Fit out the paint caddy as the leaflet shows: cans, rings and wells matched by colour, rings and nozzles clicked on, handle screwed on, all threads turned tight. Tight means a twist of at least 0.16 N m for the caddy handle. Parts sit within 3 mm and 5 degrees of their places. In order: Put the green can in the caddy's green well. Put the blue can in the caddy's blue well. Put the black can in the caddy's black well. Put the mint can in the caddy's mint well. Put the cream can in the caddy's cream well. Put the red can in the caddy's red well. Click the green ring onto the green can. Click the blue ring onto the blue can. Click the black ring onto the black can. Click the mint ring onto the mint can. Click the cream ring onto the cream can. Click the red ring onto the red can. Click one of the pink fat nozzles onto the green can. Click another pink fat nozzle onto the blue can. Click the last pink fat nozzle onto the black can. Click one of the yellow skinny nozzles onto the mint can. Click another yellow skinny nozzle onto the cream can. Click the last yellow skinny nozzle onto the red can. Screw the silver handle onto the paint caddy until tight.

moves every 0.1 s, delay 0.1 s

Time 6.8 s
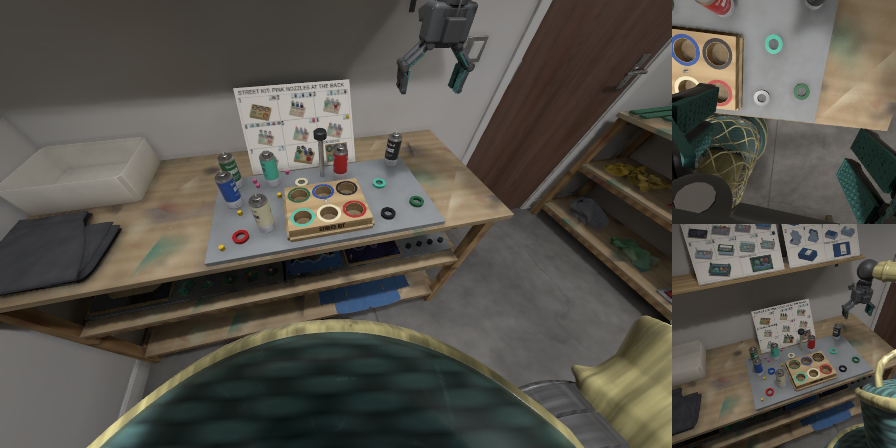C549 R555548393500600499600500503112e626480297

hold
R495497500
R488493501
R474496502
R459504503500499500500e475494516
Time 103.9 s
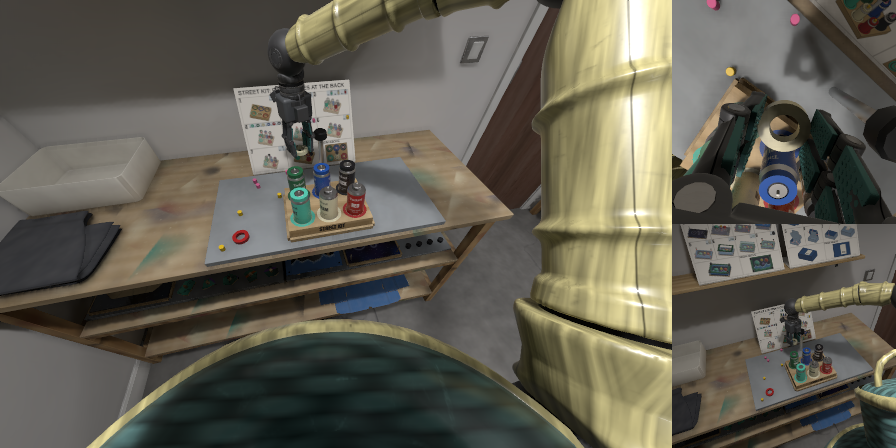C549 R477589402500600501586500550043e571489336

R526493456499515500500e525474471
R527497456499515500500e524476470
R526498457499514500500e522478470
R523500462499512499500e519482475
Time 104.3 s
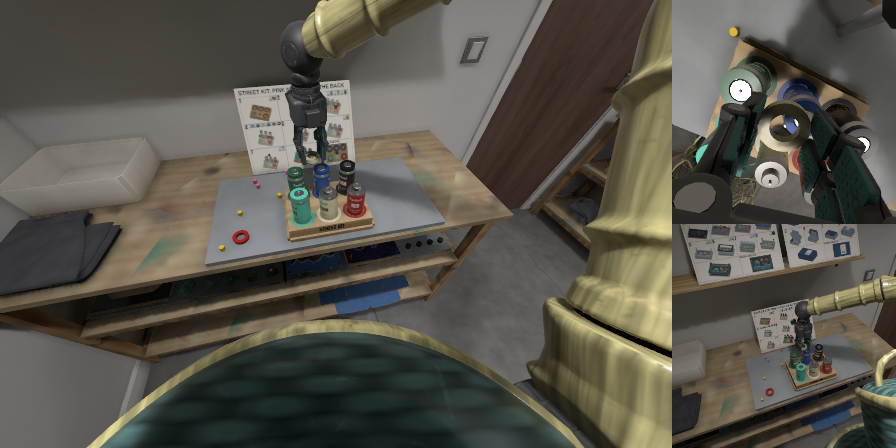C549 R488586384499600501595500530043e582478322

R519503469499508499500
R513508480
R506510489499501500500
R502507496
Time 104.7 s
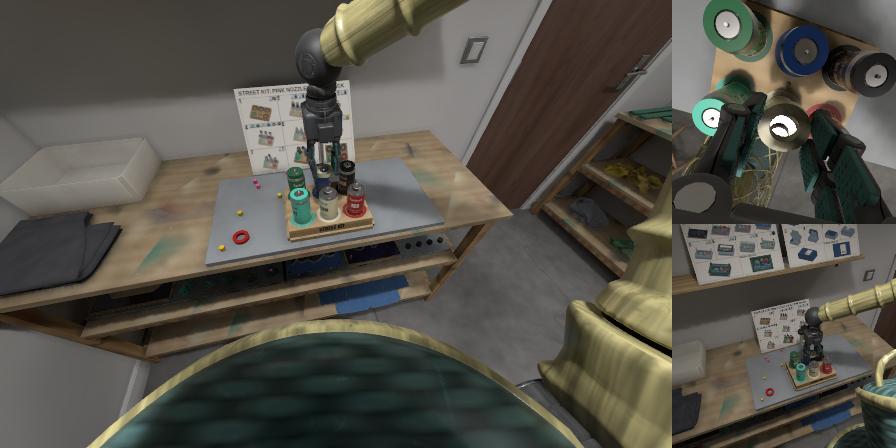C549 R495588372500600500598500521043e586474317

hold
hold
hold
R501504492
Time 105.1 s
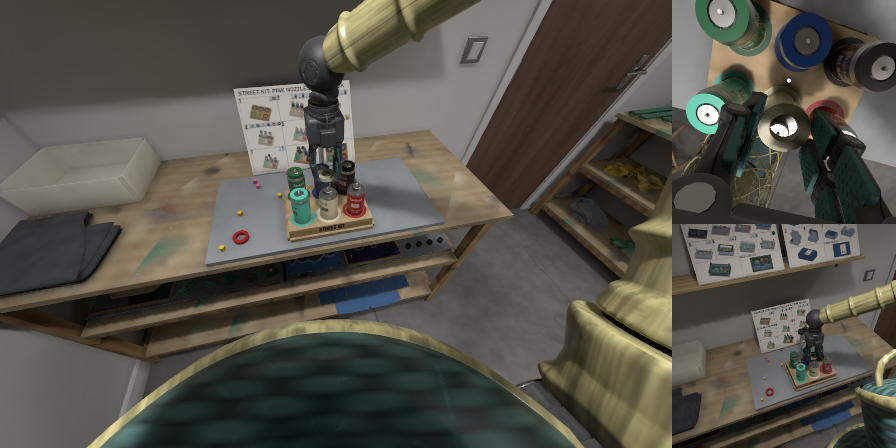C549 R496589371500600500598500521043e586474317

R503507486
R503507486
R503507490
R501508494
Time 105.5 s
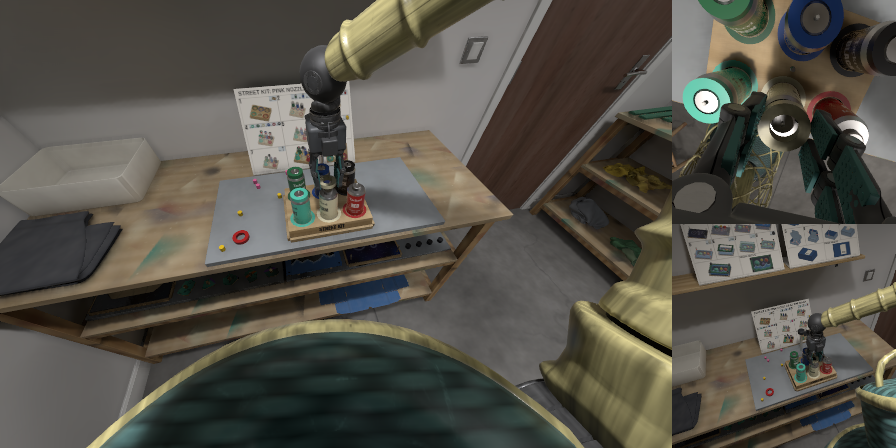C549 R497592366500600500598500521043e587473315

R500507498
R500507499
R500507499e500504504
R500509500e500504505
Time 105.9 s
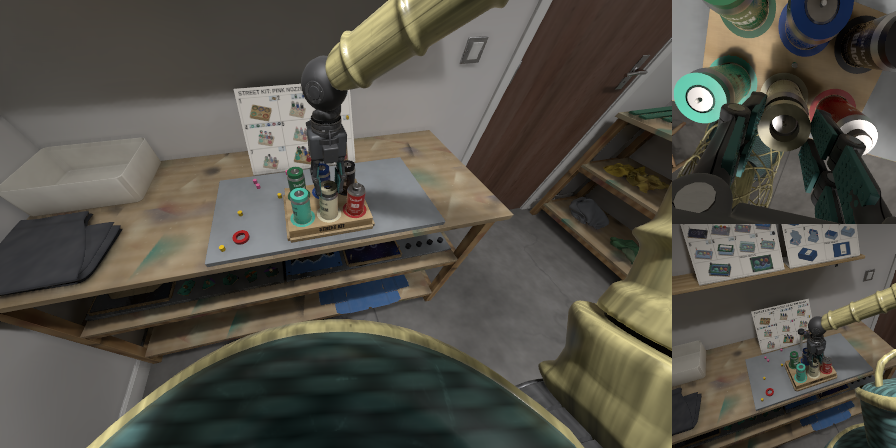C549 R497595365500600500598500521043e586474316

R500510500e498503505
R499510500e497503505
R499510499
R500510500
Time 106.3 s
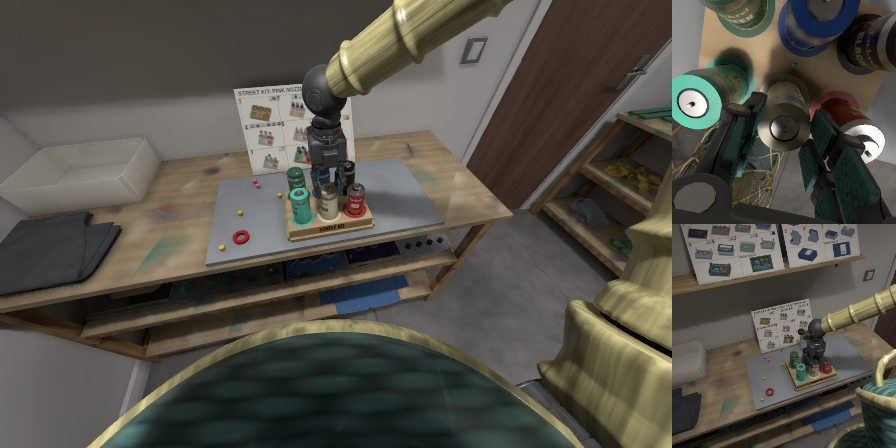C549 R497598366500600501598500521043e585475318

hold
hold
R500506499
R500502499
R500498500
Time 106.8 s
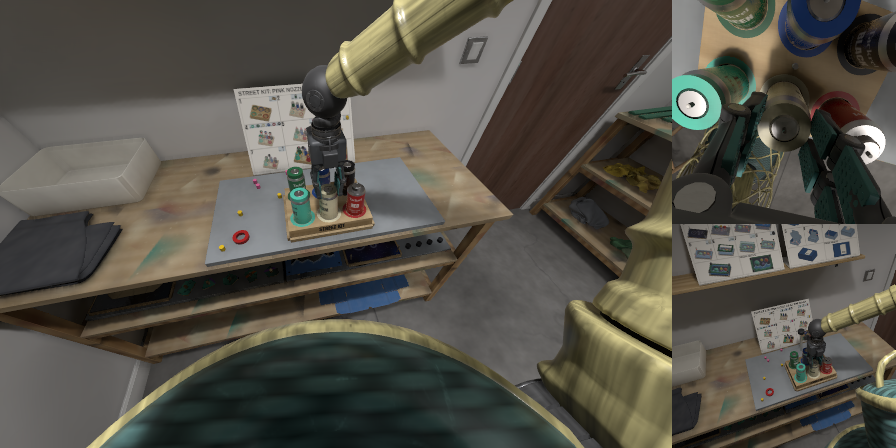C549 R497598366500600501598500521043e585474317

R500496500
R500495500
hold
hold
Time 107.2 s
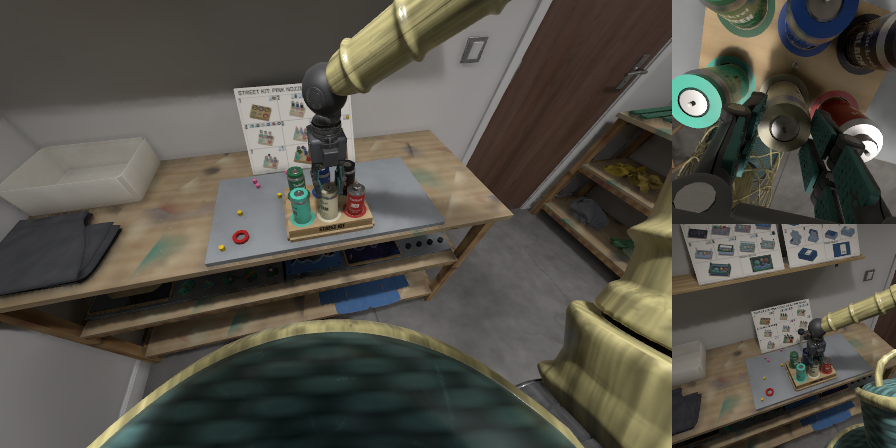C549 R497596366500600500598500521043e586474317

hold
R499501499
R499503499500500500513
R500502500
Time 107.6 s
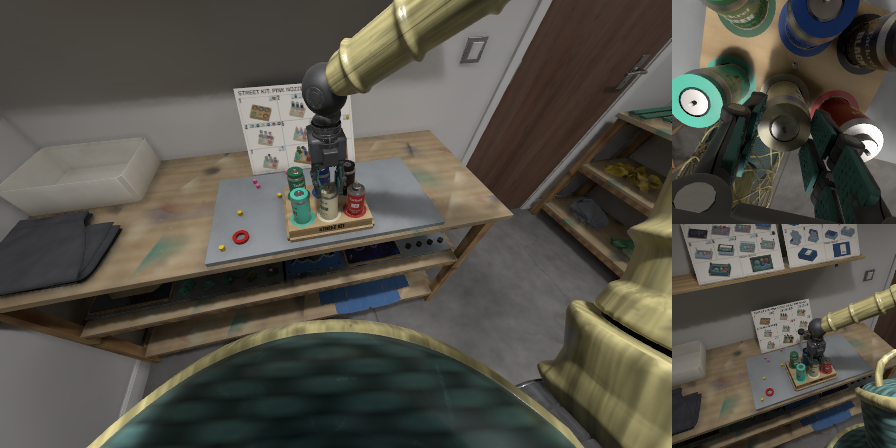C549 R497597365500600500598500521043e585474317

hold
hold
hold
hold
R498489499
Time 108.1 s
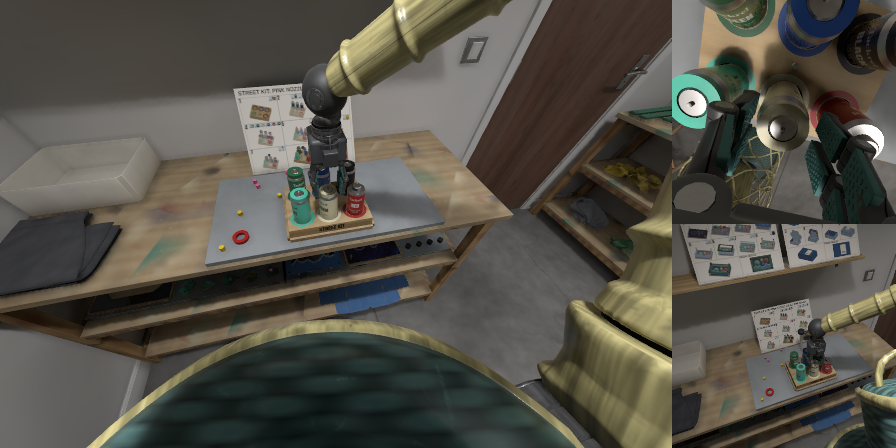C549 R497597366500600500598500521056e586474317

R494479498500500500506e502495493
R479475495500502500500e490493494
R462479492500503500500e473491497
R449488489500504500500e459492501
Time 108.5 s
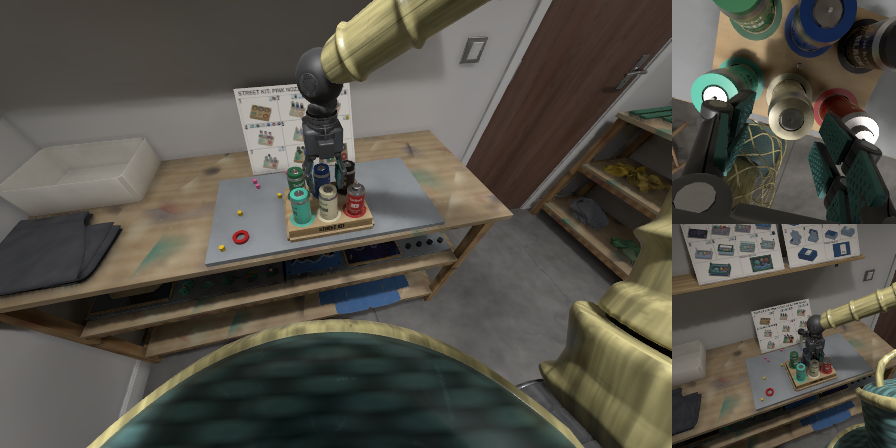C549 R491589364500600500598500519062e580471315

R445498487500506500500e452494504
R446506487500507500500e449498505
R447511488500507501500e448501505
R447516488500507501500e448504505
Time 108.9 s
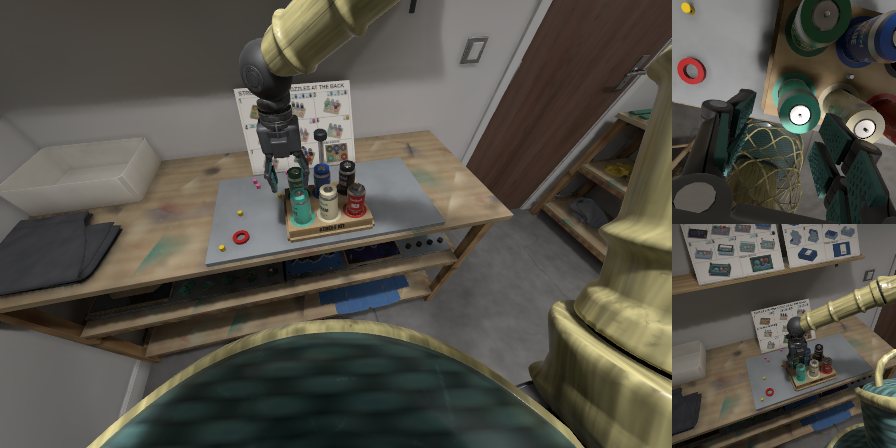C549 R468589359501600500599499510062e558470316

R448519488500507501500e448506505
R450524488500507501500e448509505
R453528489500506501500e449512505
R457534490500505501500e450516506
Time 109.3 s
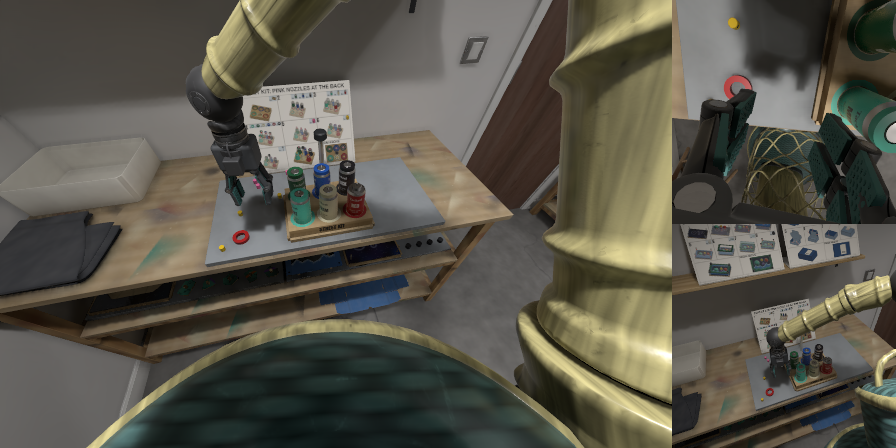C549 R446598354501600500600499500062e535473318

R462539492500504501500e454519506
R474540494e463519508
R485538497e473518508
R494529499e483513507
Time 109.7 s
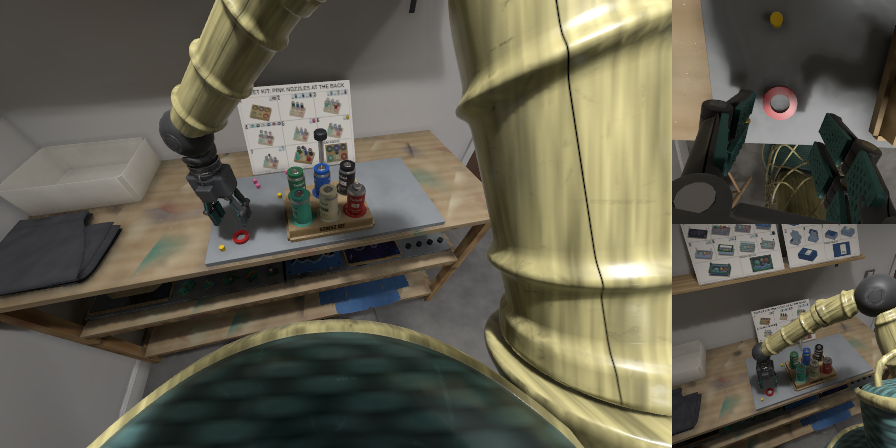C549 R432614350501600499600499495062e518481321

R499520499e491509505
R500509500e497503502
Re499501501
hold
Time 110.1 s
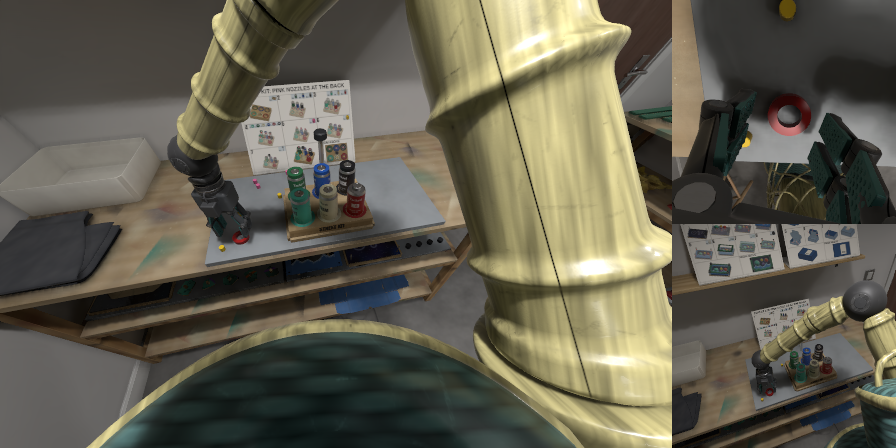C549 R430621350500600500600500495062e516484323

hold
R503506500
R505511499
R504514499
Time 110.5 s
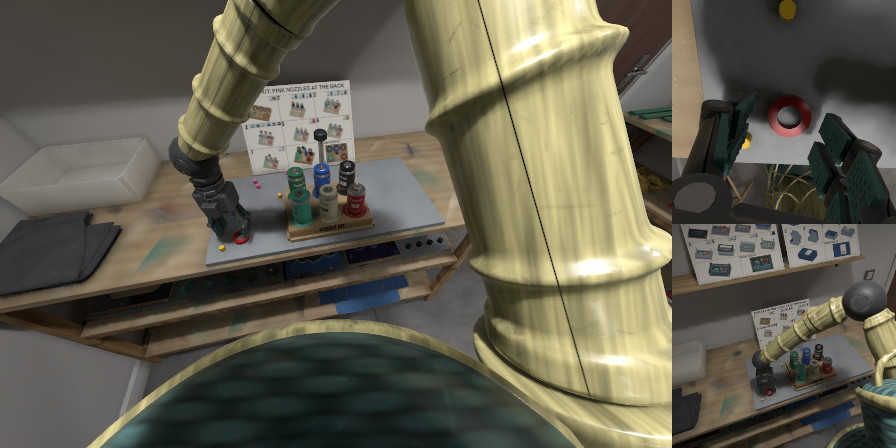C549 R431623350500600500600500495062e515484323

R502514500
R501511500
R500508500
R500504500e499503502
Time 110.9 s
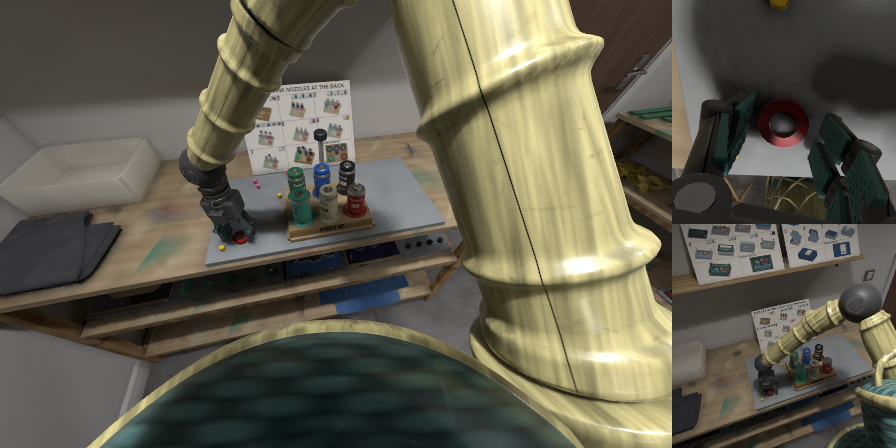C549 R432628350500600500600500495062e513486324

Re501502501
hold
R500500500500501500470
hold
